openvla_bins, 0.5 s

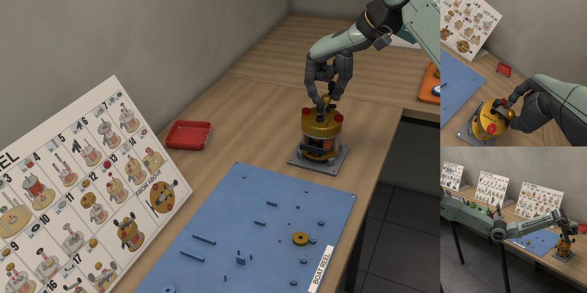R 232 -114 938, 6 80 60, -86 -27 44, 4, tips 5 39 149, 34 72 150, 9 54 84, -13 50 75. Base. Camera 635, -8 -80 -60

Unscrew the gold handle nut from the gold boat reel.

128 128 128 128 128 128 0 136 136 126 122 120 126 128 128 128 128 128 128 128 128 128
